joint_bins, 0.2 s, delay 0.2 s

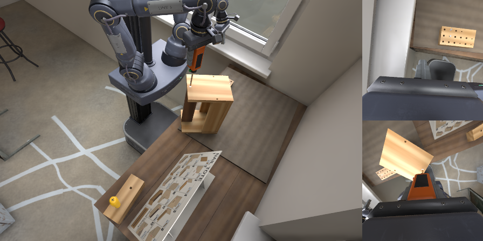R joints -37 7 -5 80 -17 103 47, 361 -140 463, 1 0 -100, -29 -96 0, 42. L joints 33 -20 -9 135 -8 36 -36, 255 383 214, 34 2 -94, 8 -100 0, 0. Torso joints 589. Base. Camera 647 -676 970, -26 47 -84, 79 61 9

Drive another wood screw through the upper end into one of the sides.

120 136 136 120 133 121 139 74 128 128 128 128 128 128 128 0 128 128 128 128
